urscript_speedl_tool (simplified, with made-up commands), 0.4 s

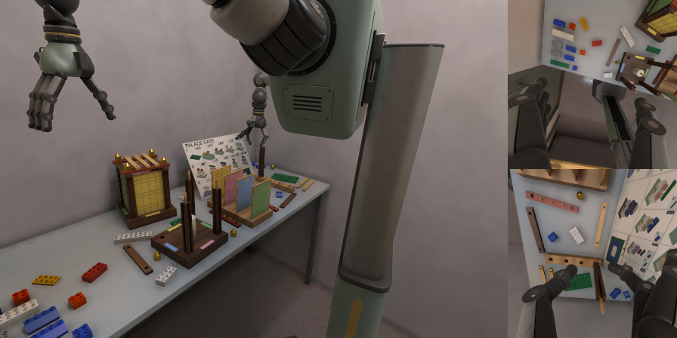R 24 340 1322, -4 100 1, -89 -4 45, 47, tips 0 -33 145, 23 103 129, 0 32 147, -23 102 129. L -378 106 572, -1 100 1, 46 0 89, 126, tips 0 76 145, 23 -74 147, 0 -74 147, -23 -74 147. Base. Camera 604, 1 34 94, 100 -4 0

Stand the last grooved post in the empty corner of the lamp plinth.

right: speedl(in_tool([-0.220, 0.027, 0.040, 0.00, -0.01, 0.39]), a=5)
right: rq_move(160)
right: set_thumb([0.000, 0.000, 0.000])
right: set_index([0.000, 0.000, 0.000])
right: set_middle([0.000, 0.000, 0.000])
right: set_ring([0.000, 0.000, 0.000])
left: speedl(in_tool([0.000, 0.001, 0.000, 0.00, 0.00, 0.00]), a=5)
left: rq_move(0)
left: set_thumb([0.000, 0.000, 0.000])
left: set_index([0.000, 0.000, 0.000])
left: set_middle([0.000, 0.000, 0.000])
left: set_ring([0.000, 0.000, 0.000])
set_base([0.000, 0.000, 0.000])
